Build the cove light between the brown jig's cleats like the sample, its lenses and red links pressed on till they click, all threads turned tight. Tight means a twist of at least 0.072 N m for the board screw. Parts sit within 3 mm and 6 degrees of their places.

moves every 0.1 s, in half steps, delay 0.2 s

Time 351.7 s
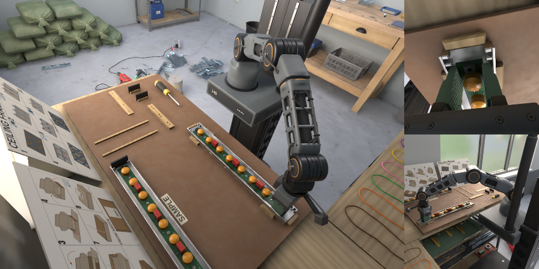C545 R572665341500600501423500436032e565580418

R500480502
R496480504500500500485
R478478520500506500500
R458476540500516500500
R436476565500524500500
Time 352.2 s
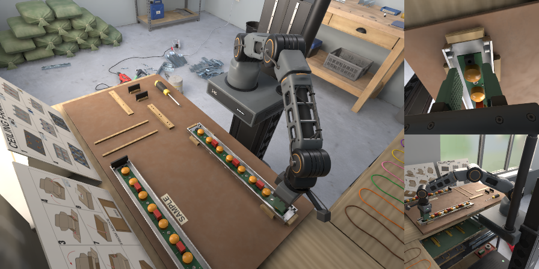C545 R571660342500600501422500437032e564577419

R419480579500528500500
R412484587500530500500
R410488588502532500500
R410490588502532500500
R410492588502530500500
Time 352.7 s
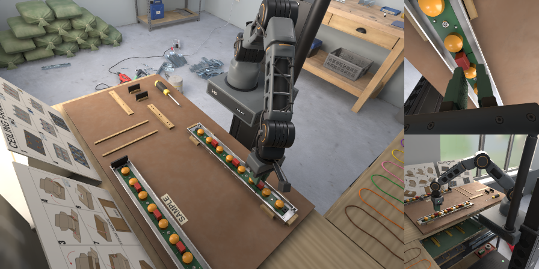C545 R551655362500600500409500457017e556559430

R410492588500530500500
R410494588500532502500
R410494588502532502500
R410496588502532500500
R408496588502532500500
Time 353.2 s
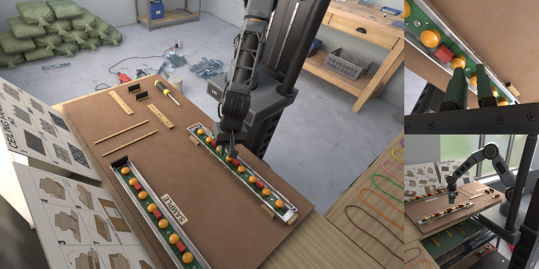C545 R530653384500600500401500483017e546546445

R410496586500532500500
R410498588500532500500
R408500588502530502500
R408500588502530502500
R408500588502532500500
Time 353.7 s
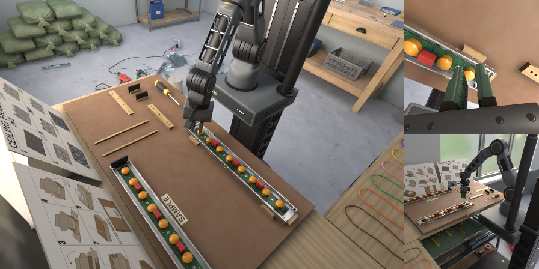C545 R504652411501600500401501516017e537540458

R408500588502532500500
R408500588502532502500
R408502588500532502500
R408504588500530500500
R408506588502530500500
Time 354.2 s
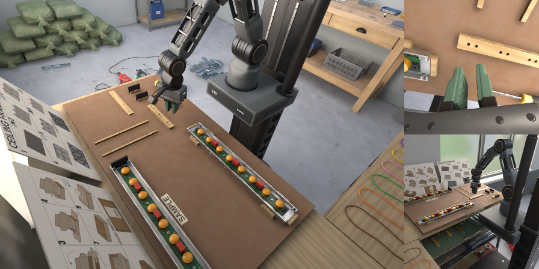C545 R480652435501600500410500545017e528540468

R408508588502532500500
R408510588502532502500
R410512584502530502500
R423516572500526500500
R441518555500520500500
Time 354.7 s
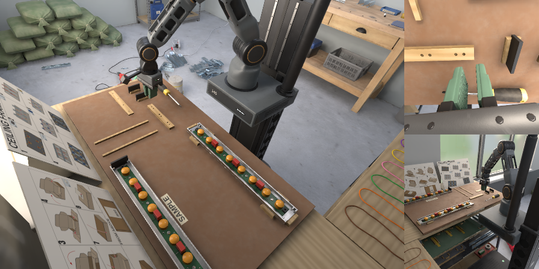C545 R456654459501600500427500569017e515544476

R467512531
hold
hold
hold
hold
